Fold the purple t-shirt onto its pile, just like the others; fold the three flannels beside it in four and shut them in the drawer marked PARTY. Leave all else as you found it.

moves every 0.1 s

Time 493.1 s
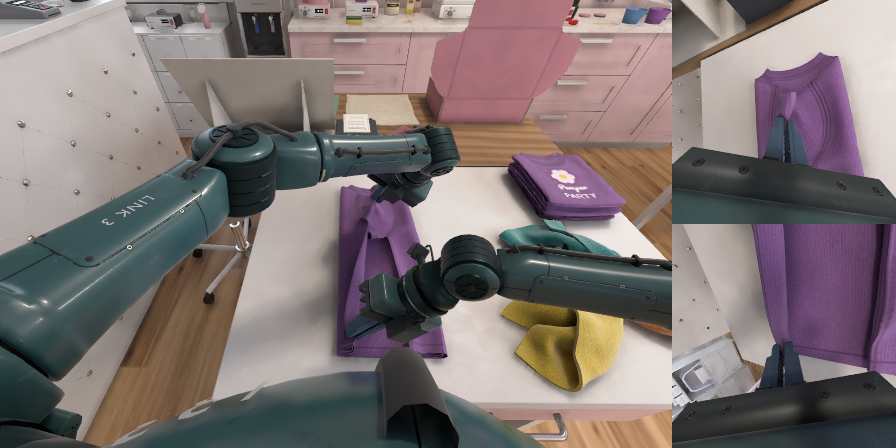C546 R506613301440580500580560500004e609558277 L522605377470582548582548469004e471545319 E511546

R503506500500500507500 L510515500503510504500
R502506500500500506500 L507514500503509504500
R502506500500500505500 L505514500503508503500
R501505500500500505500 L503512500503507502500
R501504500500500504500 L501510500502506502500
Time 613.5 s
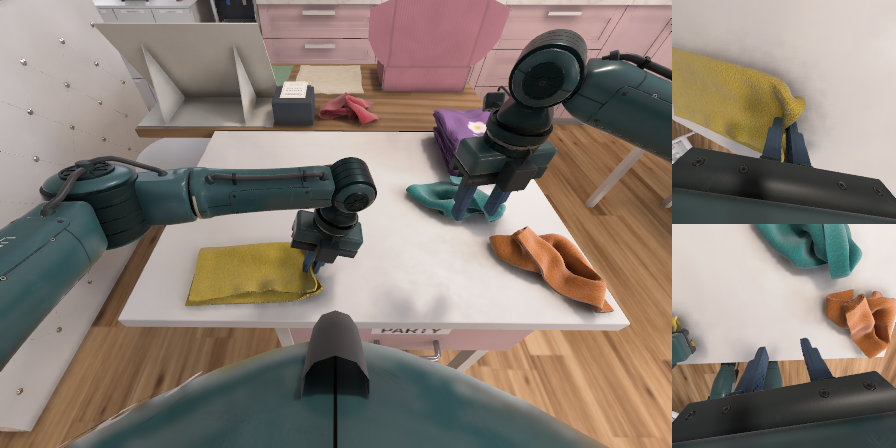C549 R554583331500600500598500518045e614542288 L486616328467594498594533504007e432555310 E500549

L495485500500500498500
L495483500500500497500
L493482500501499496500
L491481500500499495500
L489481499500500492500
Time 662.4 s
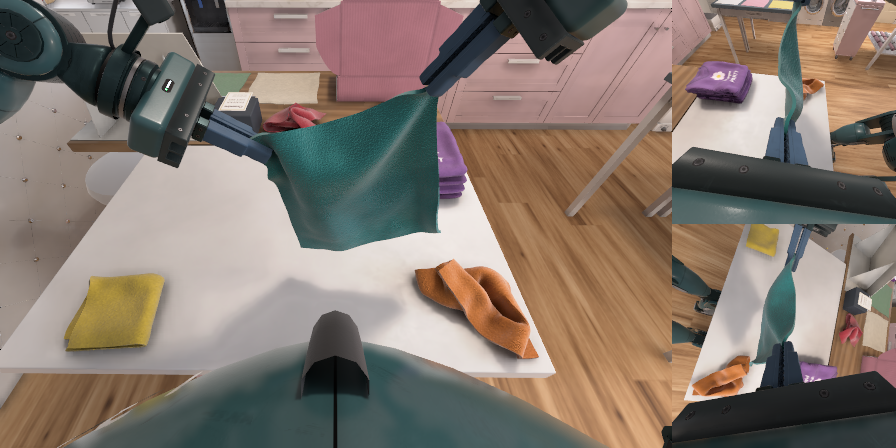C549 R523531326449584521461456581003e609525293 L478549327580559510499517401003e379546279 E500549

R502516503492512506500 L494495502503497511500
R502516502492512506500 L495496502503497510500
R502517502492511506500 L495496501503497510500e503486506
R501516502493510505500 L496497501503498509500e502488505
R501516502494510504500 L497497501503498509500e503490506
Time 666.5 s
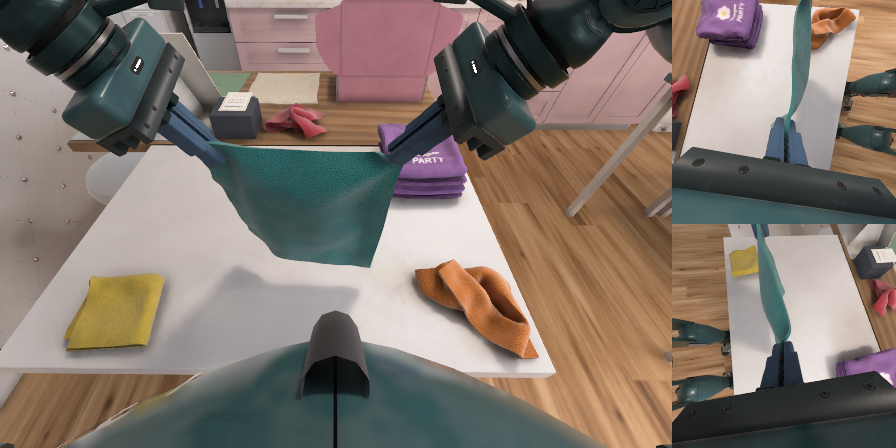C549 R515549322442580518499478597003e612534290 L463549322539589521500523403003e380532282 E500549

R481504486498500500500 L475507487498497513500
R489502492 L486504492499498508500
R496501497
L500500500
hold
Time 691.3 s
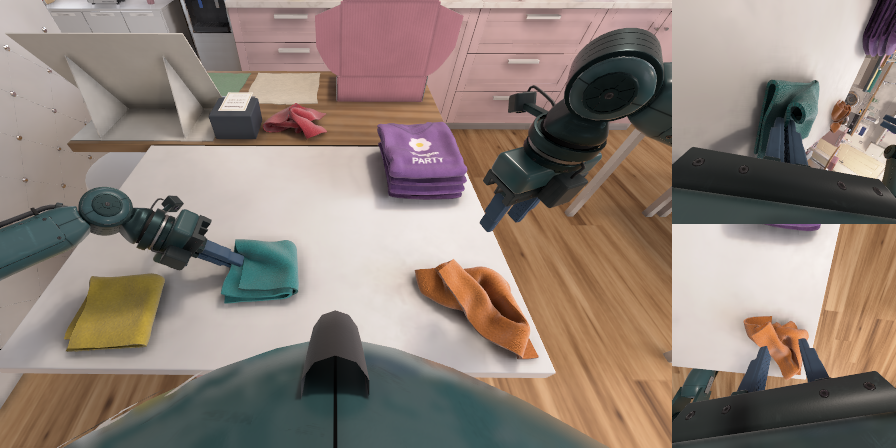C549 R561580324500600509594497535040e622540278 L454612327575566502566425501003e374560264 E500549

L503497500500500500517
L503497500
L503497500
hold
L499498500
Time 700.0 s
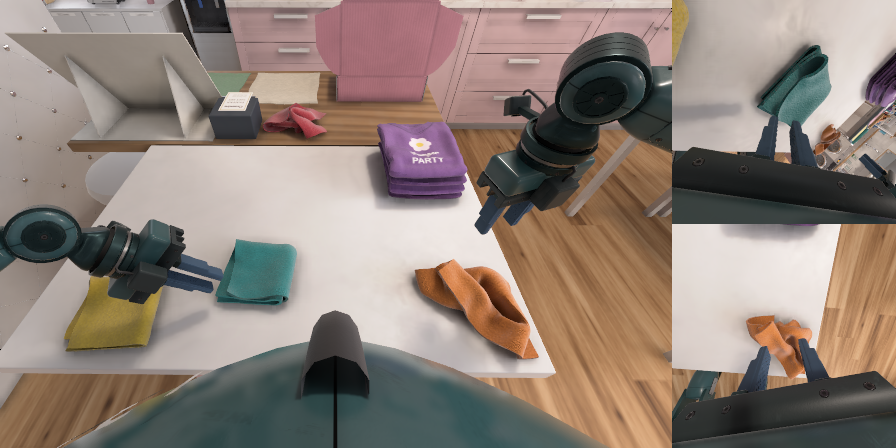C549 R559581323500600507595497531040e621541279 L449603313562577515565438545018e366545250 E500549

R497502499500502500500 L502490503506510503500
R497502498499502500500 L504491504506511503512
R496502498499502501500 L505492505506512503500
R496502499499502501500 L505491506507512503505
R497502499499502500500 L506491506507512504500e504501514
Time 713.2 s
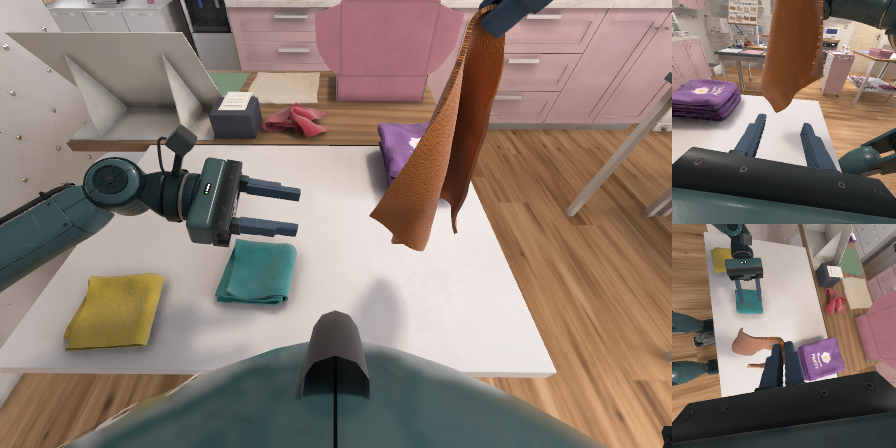C549 R531515324450579536500458591005e611524291 L486572322597526505501517402049e380568267 E500549

hold
hold
hold
hold
hold
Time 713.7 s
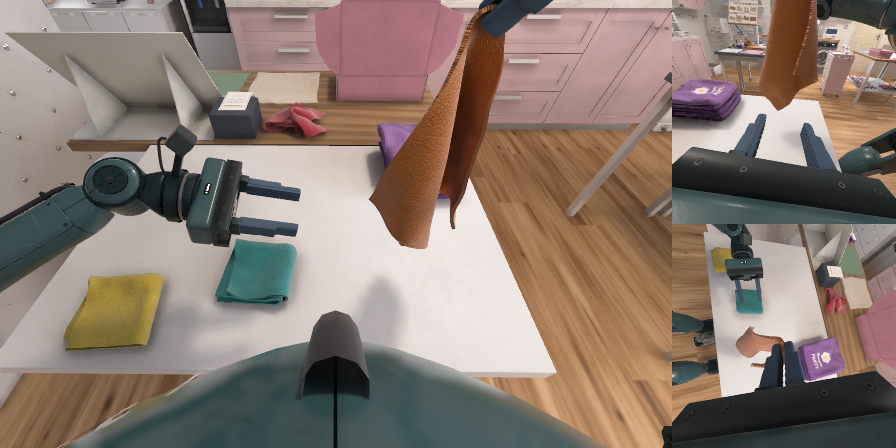C549 R531515324450579536500458591005e611524291 L486572322597526505501517402049e380568267 E500549

hold
hold
hold
hold
hold
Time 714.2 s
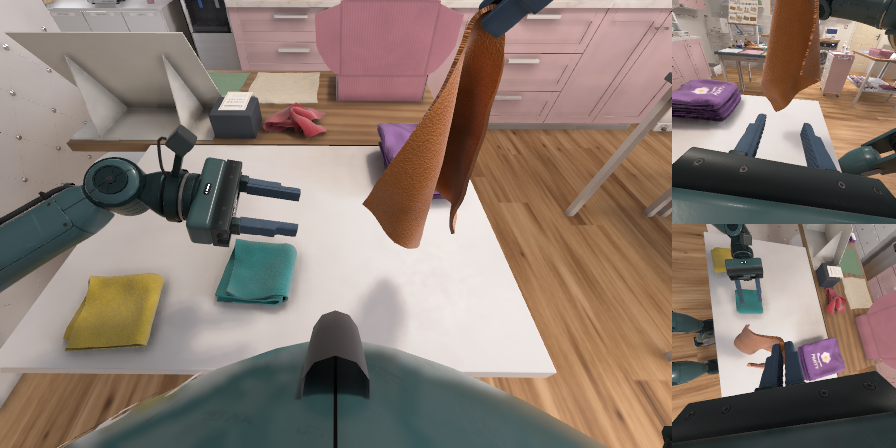C549 R531515324450579536500458591005e611524291 L486572322597526505501517402049e380568267 E500549

hold
hold
hold
hold
hold
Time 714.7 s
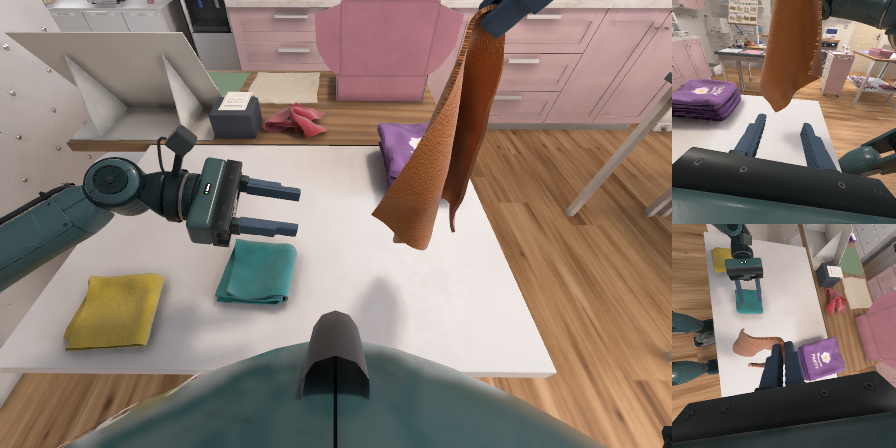C549 R531515324450579536500458591005e611524291 L486572322597526505501517402049e380568267 E500549

hold
hold
hold
hold
hold
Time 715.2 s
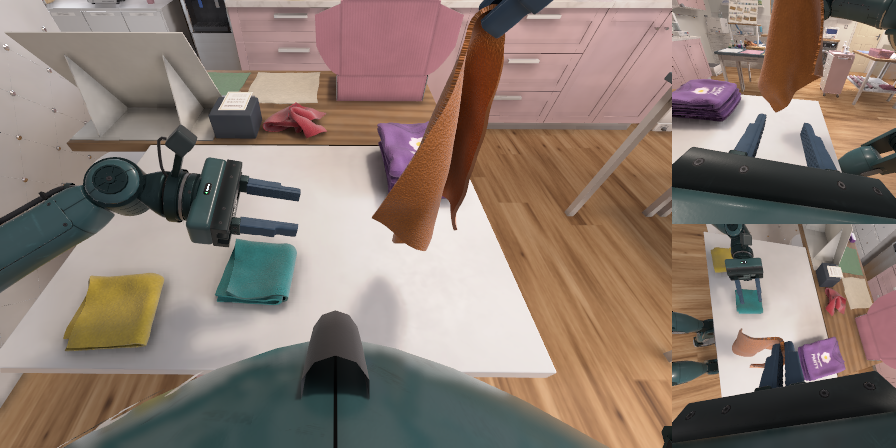C549 R531515324450579536500458591005e611524291 L486572322597526505501517402049e380568267 E500549

hold
hold
hold
hold
hold
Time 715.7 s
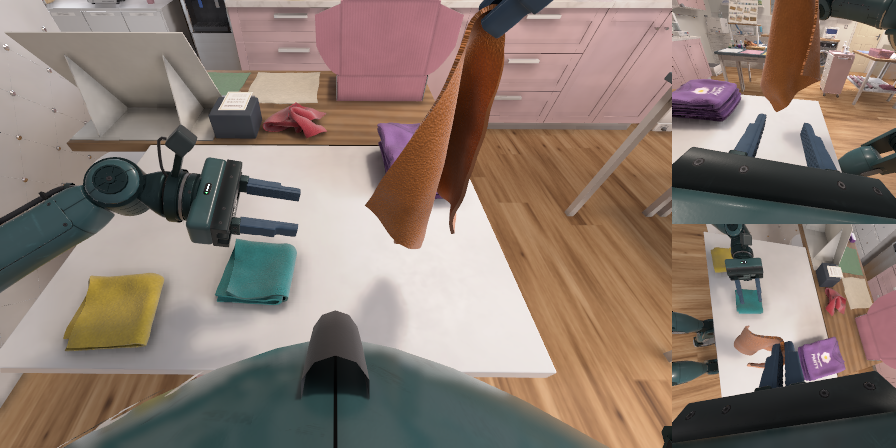C549 R531515324450579536500458591005e611524291 L486572322597526505501517402049e380568267 E500549

hold
hold
hold
hold
hold
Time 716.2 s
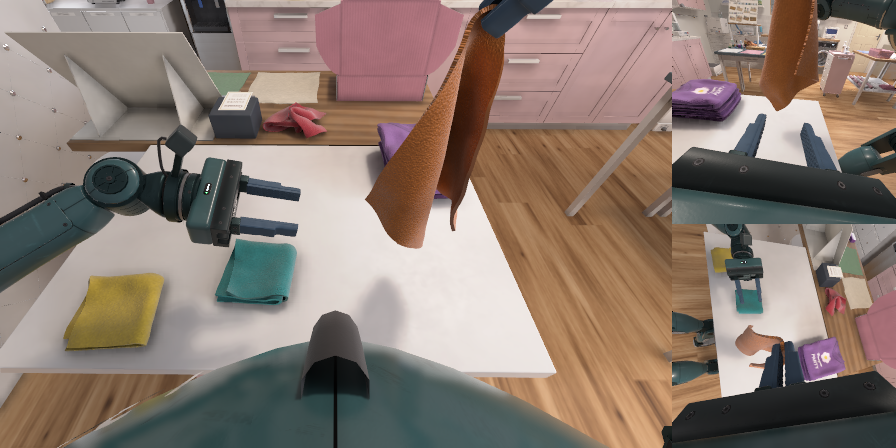C549 R531515324450579536500458591005e611524291 L486572322597526505501517402049e380568267 E500549

hold
hold
hold
hold
hold
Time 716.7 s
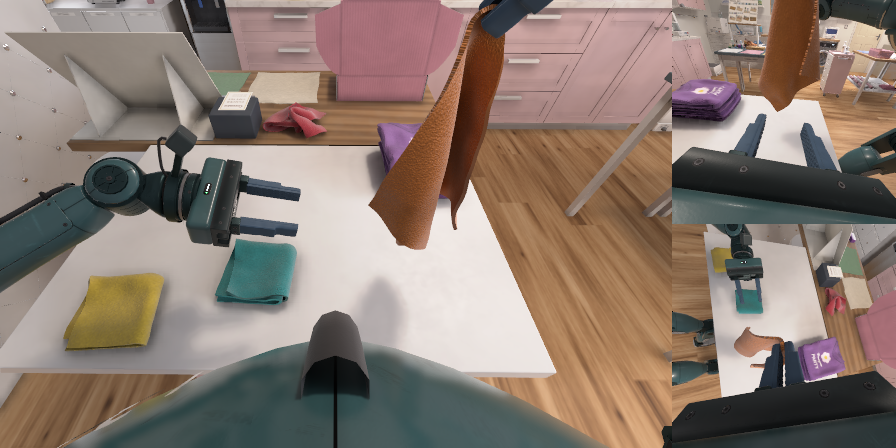C549 R531515324450579536500458591005e611524291 L486572322597526505501517402049e380568267 E500549

hold
hold
hold
hold
hold
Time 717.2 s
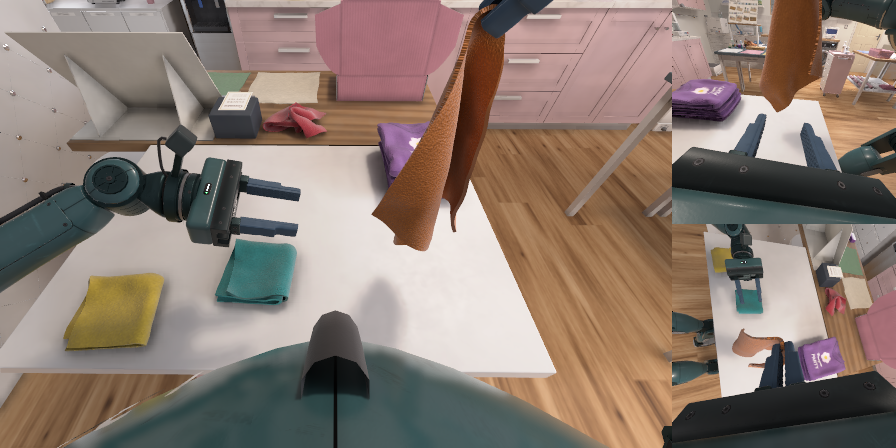C549 R531515324450579536500458591005e611524291 L486572322597526505501517402049e380568267 E500549

hold
hold
hold
hold
hold
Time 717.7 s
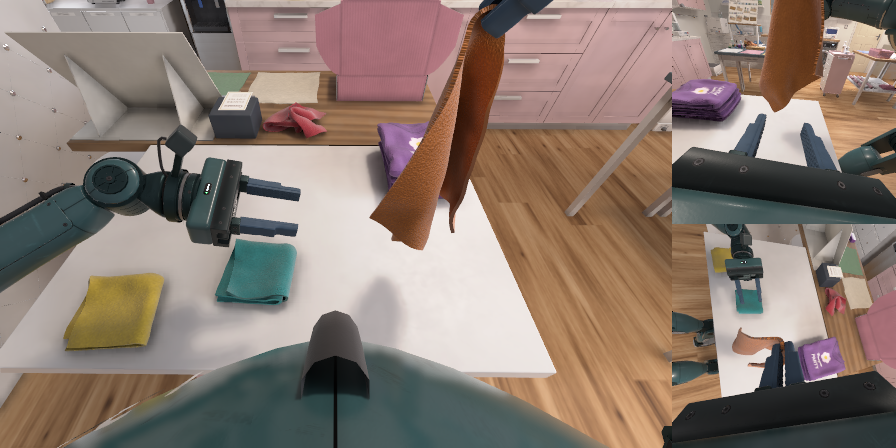C549 R531515324450579536500458591005e611524291 L486572322597526505501517402049e380568267 E500549

hold
hold
hold
hold
hold
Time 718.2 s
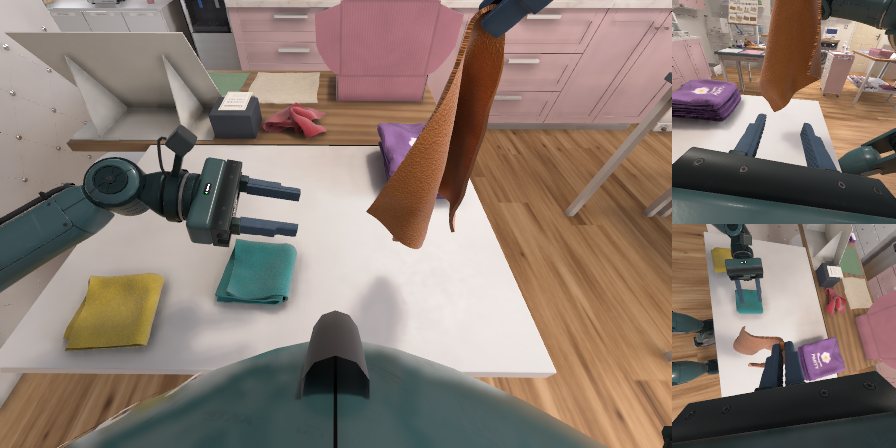C549 R531515324450579536500458591005e611524291 L486572322597526505501517402049e380568267 E500549

hold
hold
hold
hold
hold
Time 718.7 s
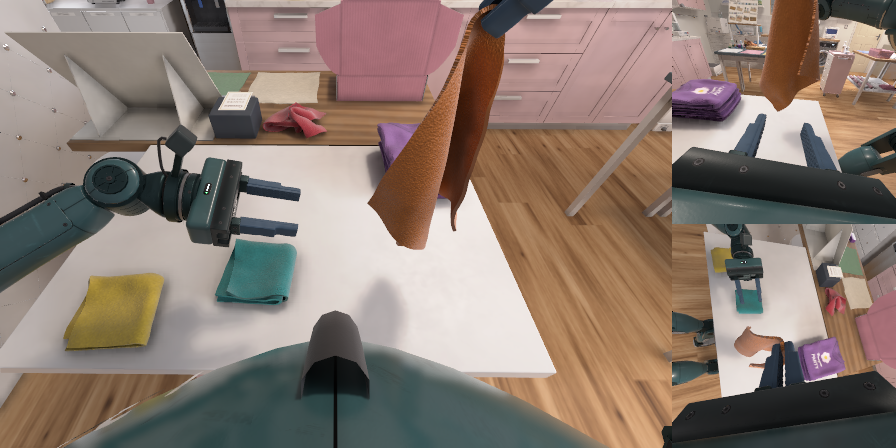C549 R531515324450579536500458591005e611524291 L486572322597526505501517402049e380568267 E500549

hold
hold
hold
L504497500498502497500
L508494500497505495503
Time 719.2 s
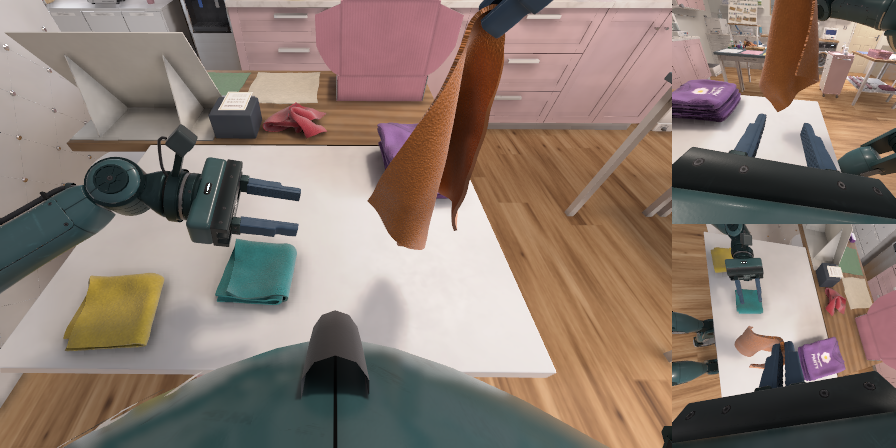C549 R531515324450579536500458591005e611524291 L486572322597525505500517401049e380569268 E500549

L511492499496507493500
L513491498495507491503
L517491497494508490500
L520490496494510490500e521514514
L522490496494510489500e524514515
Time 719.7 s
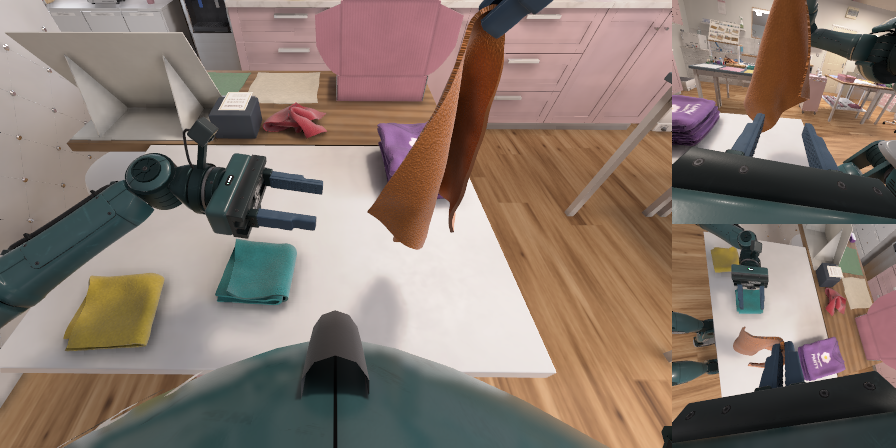C549 R531516324450579536500458591005e611524291 L494567321599507487487508401053e390577274 E500549

L523491495494510489500
L524492494494509490500
L525492493495508491500
L525494492495507493500
L524495491496506494500
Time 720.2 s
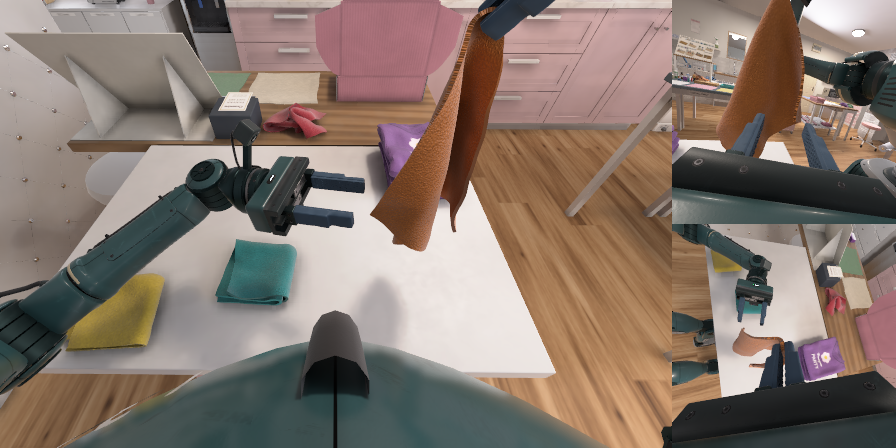C549 R531516324450579536500458591005e611525291 L508563317595488471471501404053e404585281 E500549

L522496492497504495500
L518497493498503496500e514505505
L510498496
hold
hold
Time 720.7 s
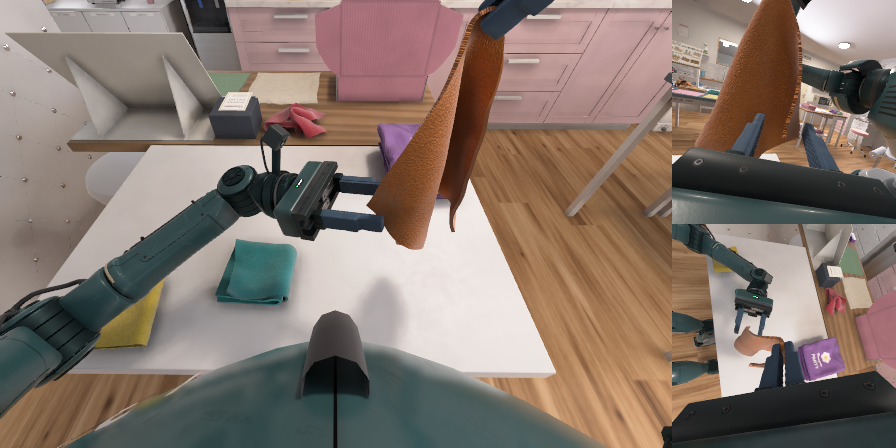C549 R531516324450579536500458591005e611525291 L515561314593482467467500406053e411587283 E500549

hold
hold
hold
hold
L500500500500500500472
hold
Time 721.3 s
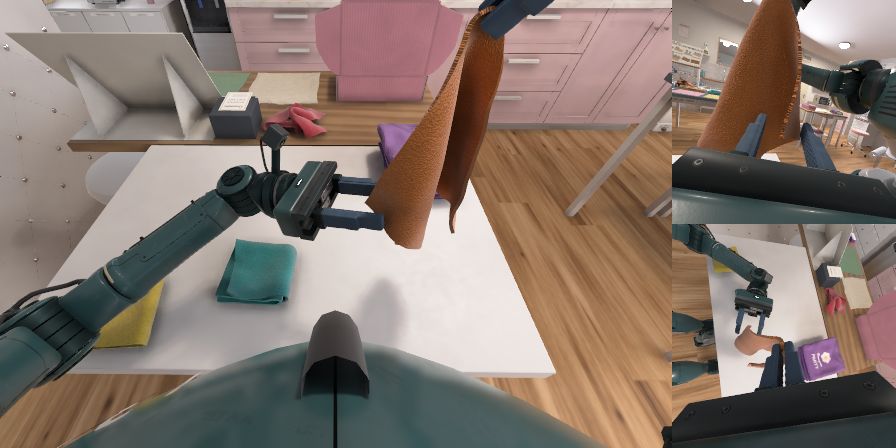C549 R531516324450579536500458591005e611525291 L515561315593482467467500406048e411587283 E500549

hold
hold
hold
hold
L500500500500500499490
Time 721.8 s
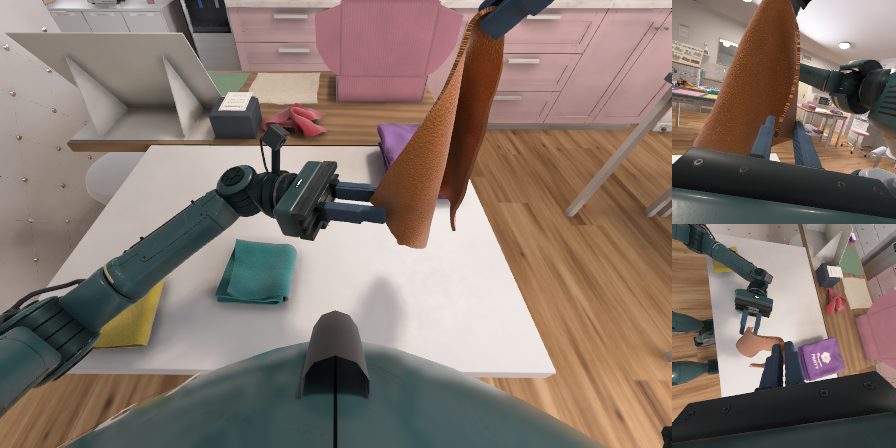C549 R531516324450579536500458591005e611525291 L515561315593482467467500406025e411587283 E500549

L500500500500500499490
L500500500499500500490
L500500500499500500493
L500500500500500500494
hold
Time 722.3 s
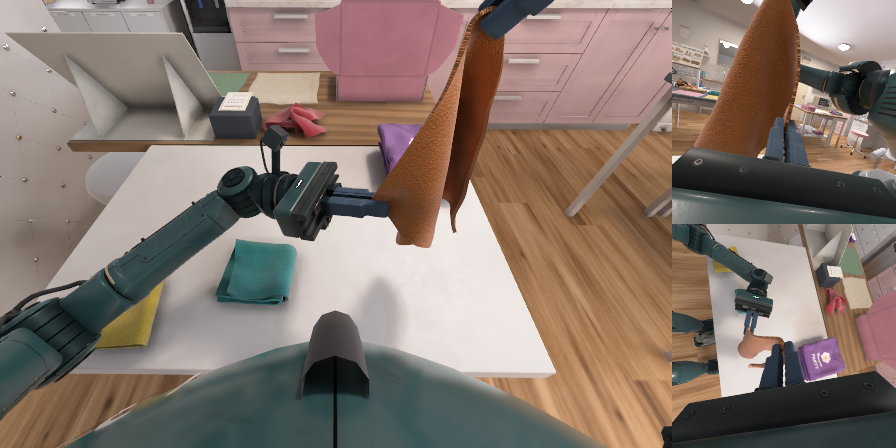C549 R531516324450579536500458591005e611525291 L515561315593481467467500406004e411588282 E500549

hold
hold
hold
hold
hold
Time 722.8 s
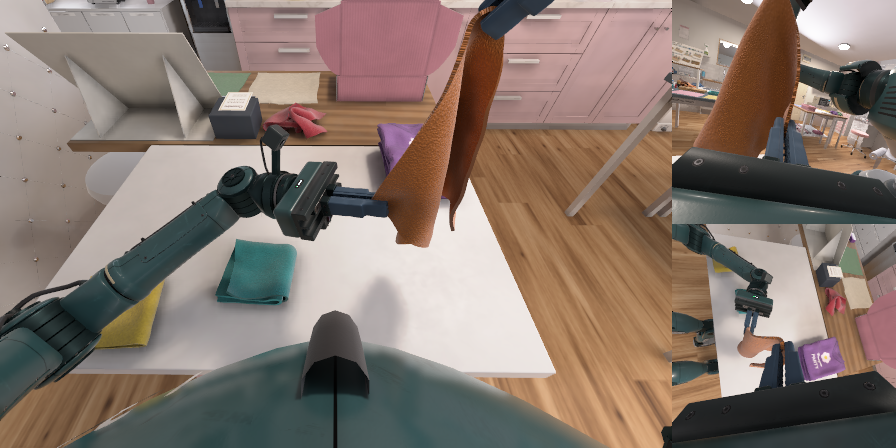C549 R531516324450579536500458591005e611525291 L515561315593481467467500406004e411588283 E500549

hold
hold
hold
hold
hold
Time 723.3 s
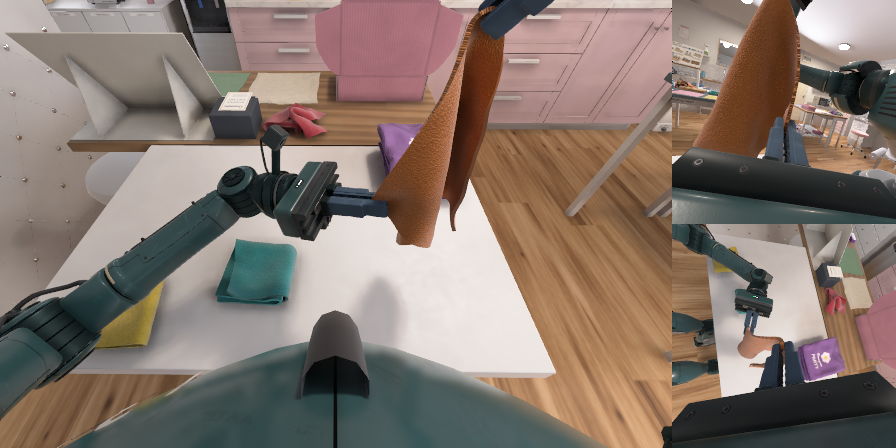C549 R531516324450579536500458591005e611525291 L515561315593481467467500406004e411588283 E500549

hold
hold
hold
hold
hold
hold
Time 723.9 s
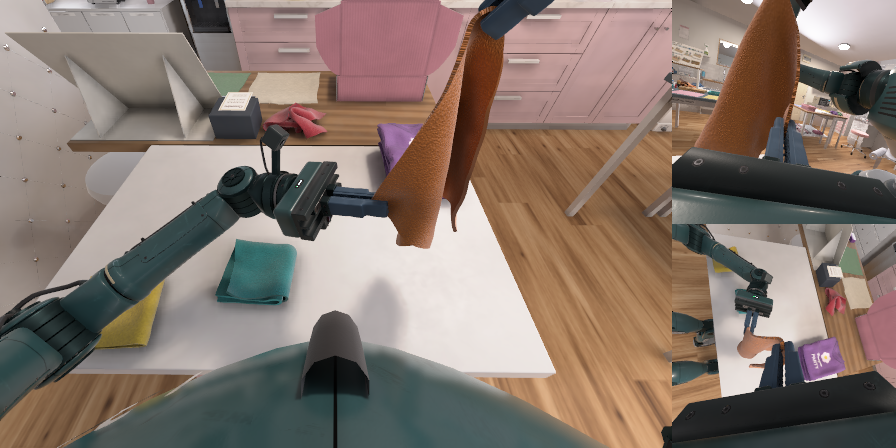C549 R531516324450579536500458591005e611525291 L515561315593481467467500406004e411588283 E500549

hold
hold
hold
hold
hold
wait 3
